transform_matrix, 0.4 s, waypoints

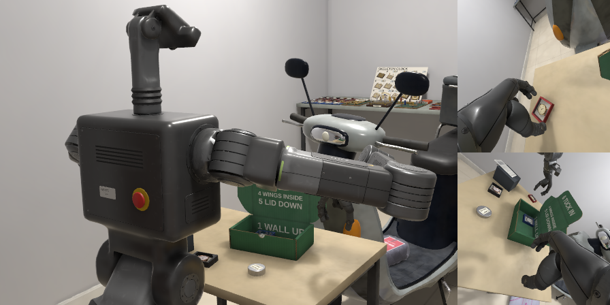R 443 -249 906, 11 6 -99, 24 97 9, 63, tips 14 7 124, 24 85 125, 6 85 125, -10 41 66, -21 39 59. L 478 258 881, -4 9 -100, -88 -47 0, 63, tips 15 -8 124, 24 -85 125, 7 -86 125, -10 -40 66, -21 -39 60. Base. Camera -787 -795 1407, 79 58 -22, 58 -81 -4
right matrix: -0.966 0.236 0.108 0.443 0.244 0.968 0.064 -0.249 -0.089 0.088 -0.992 0.906; gripper: 0.063; thumb: 0.014 0.007 0.124; index: 0.024 0.085 0.125; middle: 0.006 0.085 0.125; ring: -0.010 0.041 0.066; little: -0.021 0.039 0.059
left matrix: 0.465 -0.884 -0.044 0.478 -0.880 -0.467 0.089 0.258 -0.099 -0.002 -0.995 0.881; gripper: 0.063; thumb: 0.015 -0.008 0.124; index: 0.024 -0.085 0.125; middle: 0.007 -0.086 0.125; ring: -0.010 -0.040 0.066; little: -0.021 -0.039 0.060
base: 0.000 0.000 0.000

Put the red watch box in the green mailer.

right matrix: -0.966 0.236 0.107 0.443 0.243 0.968 0.064 -0.249 -0.089 0.087 -0.992 0.905; thumb: 0.015 0.008 0.124; index: 0.023 0.085 0.126; middle: 0.006 0.086 0.125; ring: -0.010 0.041 0.065
left matrix: 0.833 -0.545 -0.092 0.501 -0.541 -0.839 0.063 0.292 -0.111 -0.003 -0.994 0.842; thumb: 0.015 -0.007 0.124; index: 0.024 -0.086 0.125; ring: -0.010 -0.040 0.065; little: -0.021 -0.040 0.059
